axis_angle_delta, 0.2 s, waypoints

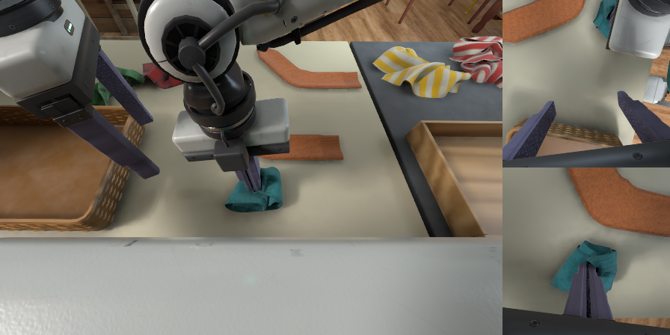R 294 -4 820, 0 -17 -98, -1 -98 17, 2. L 326 163 900, 0 -14 -99, -94 -33 5, 100. Base. Head 0 60. Camera 137 0 1145, 50 0 -87, 0 -100 0

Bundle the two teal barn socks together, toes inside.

right position: 0.0 0.2 -0.3; gripper: 0.0
left position: 0.0 0.0 0.0
base: 0.0 0.0 0.0
